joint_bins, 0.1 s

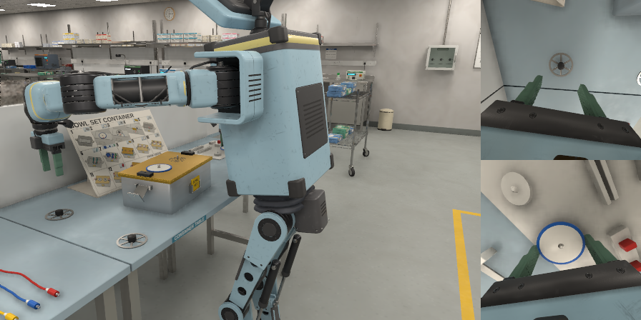R joints 87 55 -108 49 104 -63 -76, 489 -576 28, 0 0 -100, 93 -38 0, 88. L joints 98 46 -99 67 94 -80 -77, 559 392 158, 0 -2 -100, -99 13 0, 70. Torso joints 507. Base. Camera -481 1047 510, 46 -84 -28, -88 -48 1

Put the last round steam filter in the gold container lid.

138 131 118 135 131 127 131 198 128 128 128 128 128 128 128 163 128 128 128 128
